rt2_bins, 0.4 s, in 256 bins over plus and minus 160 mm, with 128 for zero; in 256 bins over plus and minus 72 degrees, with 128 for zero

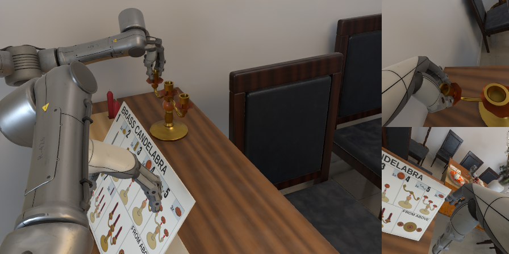R 511 -136 289, 1 0 -100, 100 0 1, 104, tips 9 -10 133, 25 112 135, 7 113 135, -11 113 131. L 710 609 175, -1 0 -100, -61 -79 0, 25, tips 15 -30 134, 26 -71 135, 7 -71 134, -11 -44 66. Base. Camera 481 -720 806, 22 82 -53, 97 -25 2

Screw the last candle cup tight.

0 128 128 128 128 128 128 0 128 128 128 128 128 128 128 128 128 128 128 128 128 128 128 128 128 54 230 128 126 128 127 130 128 128 129 128 128 127 126 128 128 128
